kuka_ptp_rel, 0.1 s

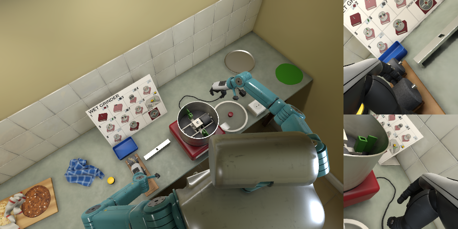R joints 41 32 -41 68 66 -55 -33, 550 -233 191, 0 0 -100, 71 70 0, 20, tips 15 23 124, 15 71 126, 6 43 75. L joints 27 58 -88 98 -11 -50 110, 321 335 40, 0 0 -100, -96 -27 0, 72, tips 15 -3 125, 21 -90 125, 4 -90 126. Torso joints 506. Base. Camera -6 176 1289, 44 -10 -89, -34 -94 -7

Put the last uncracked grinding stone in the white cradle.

L: GRIP(71.0)
L: SET_thumb({thumb_x 0.0, thumb_y -1.6, thumb_z 0.0})
L: SET_index({index_x 0.0, index_y 1.6, index_z 0.0})
L: SET_middle({middle_x 0.0, middle_y 1.8, middle_z 0.0})
